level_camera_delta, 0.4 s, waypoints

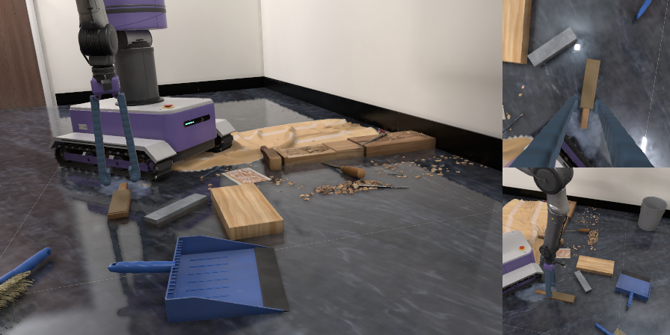R -438 394 1288, -2 100 7, -97 0 -24, 58. Camera 472, -2 29 96, 100 6 0

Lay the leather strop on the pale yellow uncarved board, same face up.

R484516550500500500496
